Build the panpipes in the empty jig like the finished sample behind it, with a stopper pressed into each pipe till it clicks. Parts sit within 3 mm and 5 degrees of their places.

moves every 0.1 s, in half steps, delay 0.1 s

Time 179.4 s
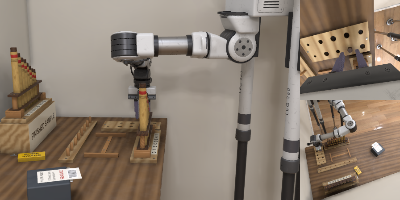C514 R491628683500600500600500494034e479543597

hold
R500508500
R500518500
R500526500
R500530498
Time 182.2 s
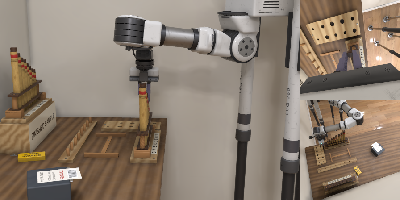C514 R494603666500600501600500494017e486526575

R509470451
R504490470
R501506486
R501510496
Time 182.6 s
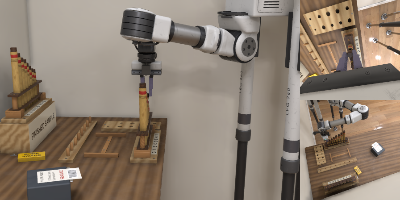C514 R496598656500600500600500494017e490524567

hold
hold
hold
hold
R498508500
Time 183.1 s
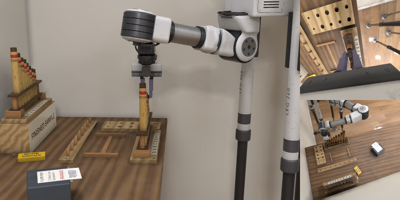C514 R496599656500600500600500494017e490525567

R498514500
R498516500
R498516498
R498516498
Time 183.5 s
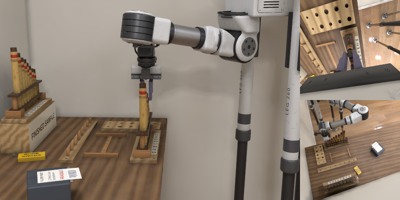C514 R495602656501600500600499494017e490526568

R500514500
R500512500
R500510500
R500506500
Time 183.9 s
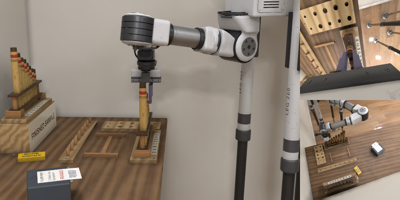C514 R495605656500600500600500494017e490528568

hold
hold
R500502500500500500510
R500502500500500500509
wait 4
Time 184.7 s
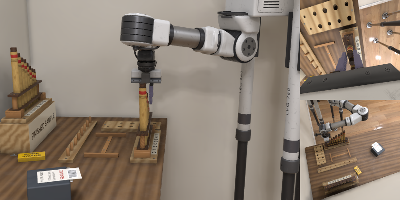C514 R495605656500600500600500494026e489528568

R500496500
R500488500
R500482500
R500482500
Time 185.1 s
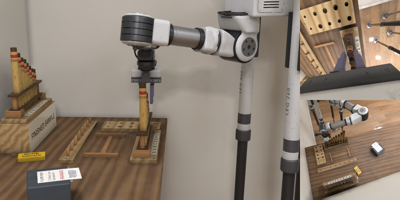C514 R495604656500600500600500494026e490527568

R500486500
R500492502
hold
hold
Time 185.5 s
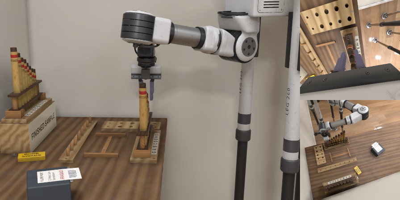C514 R495601656500600500600500494026e490526568

R500500498500500500483
hold
R500500500
hold
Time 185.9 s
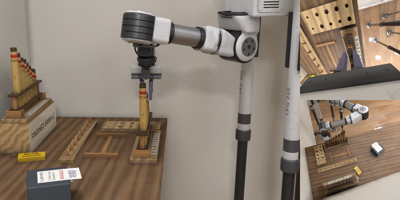C514 R495601656500600500600500494008e490526567

hold
hold
R500508500
R500518500
R500524500
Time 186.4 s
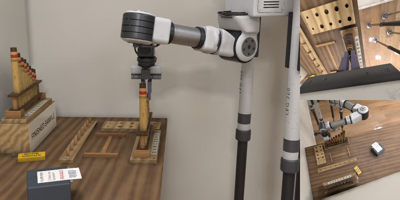C514 R496602656500600500600500494008e490526568

R500526500
R500530500
R500530498
R500520498
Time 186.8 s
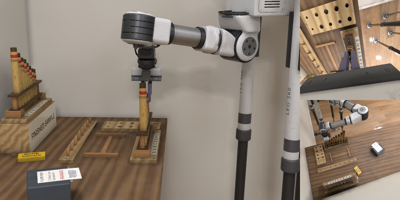C514 R496603656500600501600501494008e490527568

R498502498e501508496
R498488500
R500478500
R503476486
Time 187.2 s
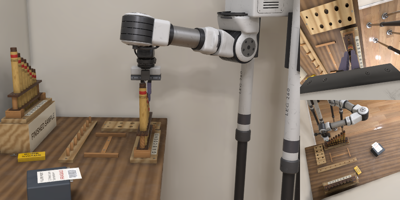C514 R495601656500600500600500494008e490526567

R501486464
R497502461
R498520477
R501528494
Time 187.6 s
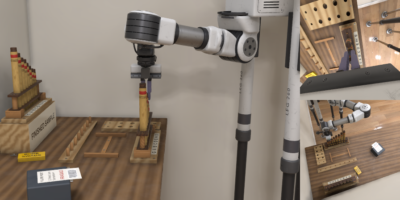C514 R495601650500600501600500494008e494526561

R500526500
R500530500
hold
R500518500
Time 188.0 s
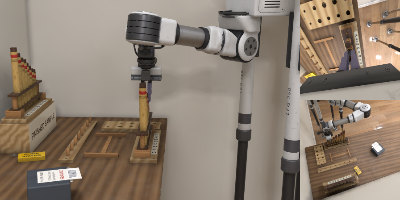C514 R495601650500600501600500494008e493526561

R500496500
R500478500
R500466500
R500472488
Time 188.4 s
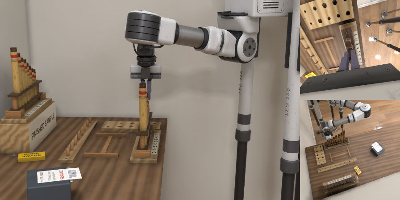C514 R495598650500600500600500494008e494524561

R497486465
R497502461
R500518480
R499528496
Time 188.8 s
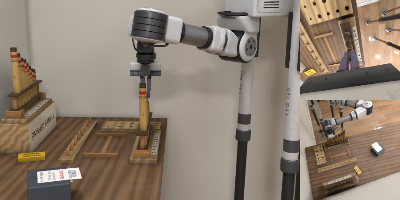C514 R495597644500600501600500494008e498524555

R500528502
R500528500
R500530500
R500516500
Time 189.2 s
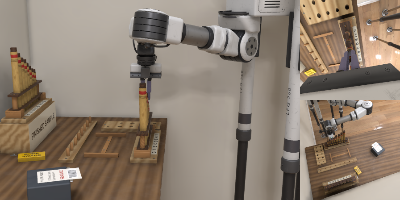C514 R495598644499600501600501494008e498524555

R500494500
R500476500
R500464500
R500470488
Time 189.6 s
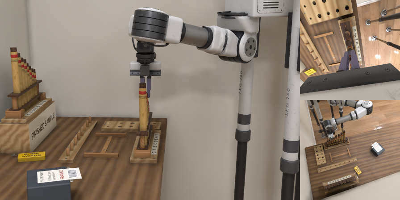C514 R495594644500600500600500494008e499522554

R497484465
R495502460
R500520478
R501528496
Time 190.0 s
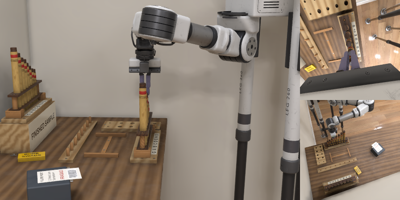C514 R495594637500600501600500494008e504523549

R498526500
R500530500
hold
R500516500
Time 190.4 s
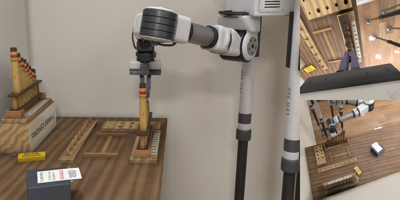C514 R495594638500600501600500494008e504523549

R500494498
R500474500
R500460500
R499468485
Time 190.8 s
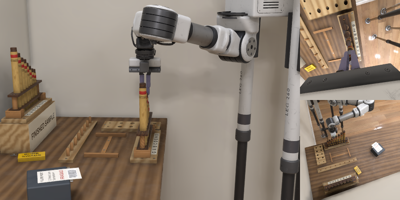C514 R495589638500600500600500494008e505520548

R497484461
R498494459
R498498477
hold
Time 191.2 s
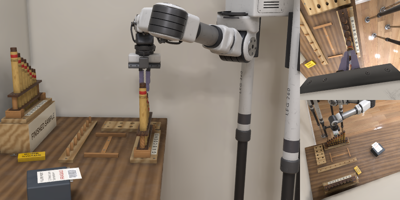C514 R494587631500600501600500494008e511520542

hold
hold
hold
hold
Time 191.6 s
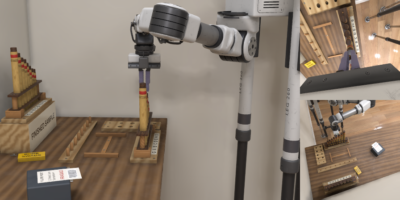C514 R494587631500600500600500494008e511520543

hold
hold
R500514500
R500528500
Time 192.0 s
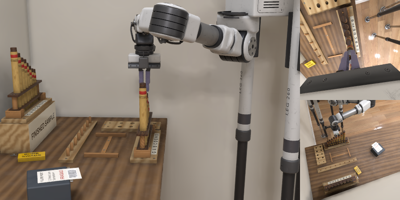C514 R494588631500600500600500494008e511521543

R500530500
R500528498
R500530498
R500526498
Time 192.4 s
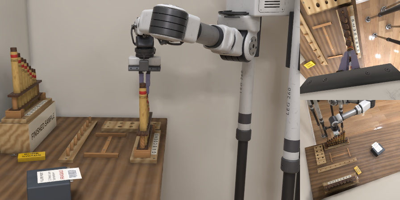C514 R494589631500600501600500494008e510521543

R500510498
R500490498
R500478500
R501472496
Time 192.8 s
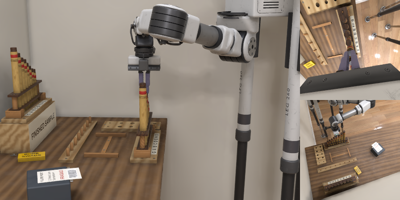C514 R494587631500600500600500494008e511520543

R499482471e525506476
R497494451e542512461
R497512461
R498524487
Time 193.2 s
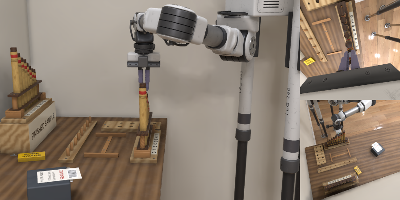C514 R494586624500600501600500494008e517522537

R500528500
R500528500
R500530500
R500526500
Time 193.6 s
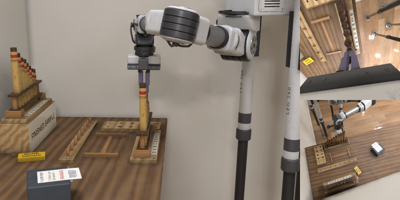C514 R494587624500600501600500494008e517522537

R500504500
R500480500
R500462502
R501458496
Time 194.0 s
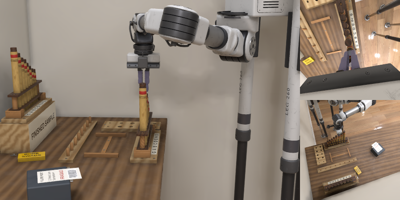C514 R494583624500600500600500494008e518520537

R497474471
R495492450
R497512463
R498524487
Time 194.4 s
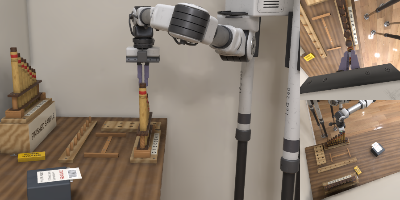C514 R493581616500600501600500494008e525521532

R500528500
R500530500
R500530500
R500526500
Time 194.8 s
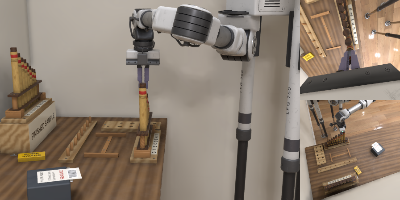C514 R493582616500600501600500494008e525521532

R500504500
R500478500
R500458502
R501454496
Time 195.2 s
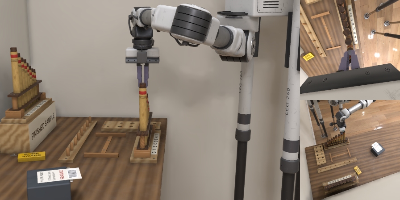C514 R493577616500600500600500494008e525519532

R497472473
R495492450
R497510461
R501524486
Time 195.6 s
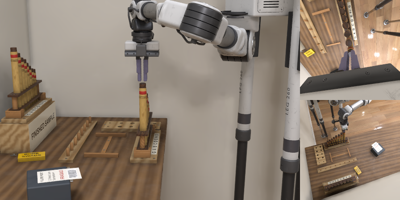C514 R493575609500600501600500494008e532520528

R500528500
R500530502
hold
R500528500
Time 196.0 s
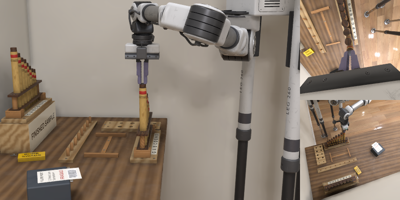C514 R493576609500600501600500494008e532521528

R500514500
R500500500
R500494502
R500488502
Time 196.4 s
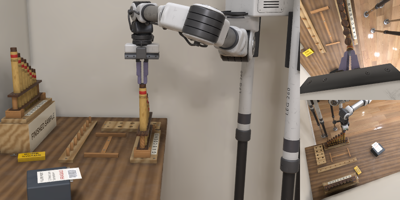C514 R493575609500600500600500494008e532521528

hold
R500496500
hold
hold
R497492504500500500540
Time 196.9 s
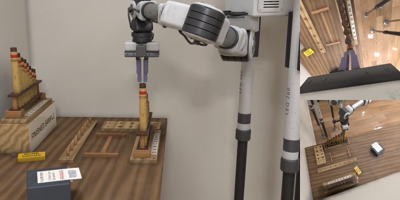C514 R493574609500600501600500494008e532520528

R491486513500502500540
R473490534500506500540
R457502557500508500540
R443514575500510500540
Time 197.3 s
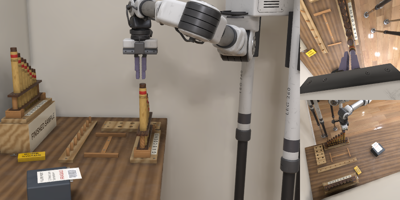C514 R489572614500600500600500491016e523518534

R438520582500512500537
R435522585500512500500
R434524587500512502500
R434524587500512502500
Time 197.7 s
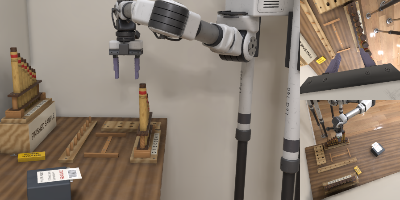C514 R475576632501600500598499483060e504518550

R435524585502510502500
R435524585502510500500
R435524583502512500500
R440526578500512502500
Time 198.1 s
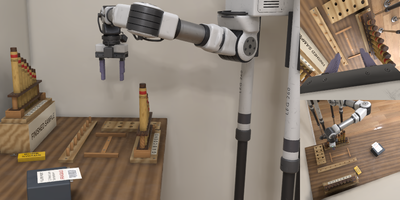C514 R461581650501600500597499474060e490522568

R448526568500510502500
R465524542
R482522519
R495512505502502502500
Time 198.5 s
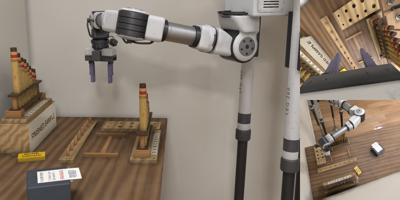C514 R452587662501600499595499469060e485525580

R500504502
hold
hold
hold
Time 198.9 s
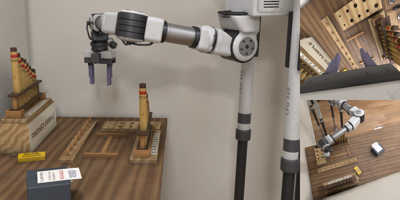C514 R451588663500600500595500468060e485526579

hold
hold
hold
hold
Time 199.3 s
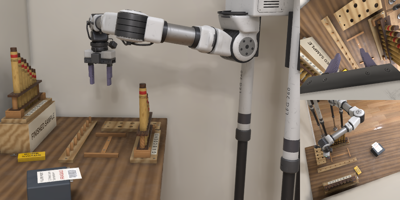C514 R451588663500600500595500468060e485526579

hold
hold
hold
hold
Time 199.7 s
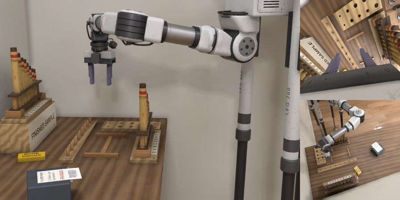C514 R451588663500600500595500468060e485526579

done
